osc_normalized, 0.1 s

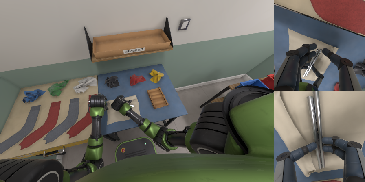R 457 27 791, 1 0 -100, -99 16 -1, 12, tips 0 -14 129, 12 14 130, -12 14 129. L 461 160 864, 0 0 -100, 98 21 0, 14, tips 0 16 145, 12 -15 146, -12 -15 147. Base. Camera 99 -15 1604, 51 -12 -85, -23 -97 0

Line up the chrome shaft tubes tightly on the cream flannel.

[-0.001, 0.002, 0.015, 0.000, 0.000, 0.000, 0.88, 0.000, 0.007, -0.001, 0.000, -0.008, 0.000, 0.000, -0.008, 0.003, 0.000, 0.000, 0.000, 0.000, 0.000, 0.000, 0.77, 0.000, 0.000, 0.000, 0.000, 0.000, 0.000, 0.000, 0.000, 0.000, 0.000, 0.000, 0.000]
